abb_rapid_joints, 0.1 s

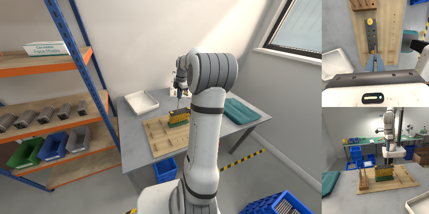R joints 13 20 89 0 71 -112, 581 -126 1139, -1 0 -100, -99 -14 1, 7. Torso joints 518. Base. Camera 7 131 1559, 75 -17 -64, -22 -98 0
MoveAbsJ [13.5,20.5,88.9,-0.4,71.0,-111.6], vmax, fine, tool0;
g_MoveTo 7.4;
Set_torso [517.7];
Set_base [0.0,0.0,0.0];

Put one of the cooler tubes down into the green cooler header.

MoveAbsJ [13.5,20.7,89.4,-0.4,70.3,-111.6], vmax, fine, tool0;
g_MoveTo 0.0;
